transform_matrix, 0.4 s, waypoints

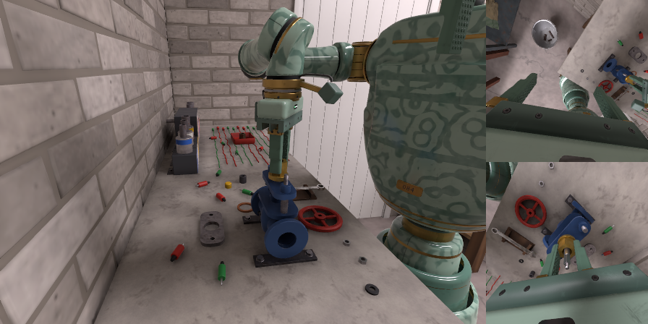R 497 -68 165, 0 0 -100, 83 56 0, 27. L 513 231 356, 0 0 -100, 0 -100 0, 110. Base. Camera 771 288 334, -45 -82 -35, -88 48 0
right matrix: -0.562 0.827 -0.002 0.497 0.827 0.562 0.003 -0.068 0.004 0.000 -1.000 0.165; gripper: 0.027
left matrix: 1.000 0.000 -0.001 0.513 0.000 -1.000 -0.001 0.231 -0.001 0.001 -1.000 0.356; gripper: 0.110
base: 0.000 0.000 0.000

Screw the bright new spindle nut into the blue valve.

right matrix: 0.310 0.951 0.006 0.497 0.951 -0.310 -0.003 -0.069 -0.001 0.007 -1.000 0.164; gripper: 0.016
left matrix: 1.000 0.001 -0.001 0.513 0.001 -1.000 0.000 0.231 -0.001 0.000 -1.000 0.356
